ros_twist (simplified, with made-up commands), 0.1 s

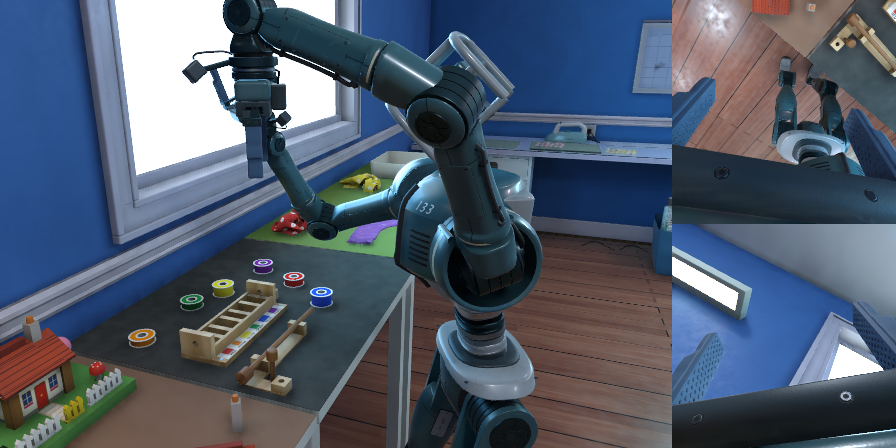R 486 -189 668, 27 30 91, -80 -46 39, 110. L 420 233 531, 0 0 -100, 0 -100 0, 110. Base. Camera 356 1055 694, -6 -95 -31, -100 7 -1

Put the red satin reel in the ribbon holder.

right_twist: {linear: {x: 0.043, y: -0.161, z: -0.209}, angular: {x: 0.07, y: 0.91, z: 0.56}}
right_gripper: {position: 0.110}
left_twist: {linear: {x: 0.000, y: 0.000, z: 0.000}, angular: {x: 0.00, y: 0.00, z: 0.00}}
left_gripper: {position: 0.110}
cmd_vel: {linear: {x: 0.000, y: 0.000}, angular: {z: 0.00}}
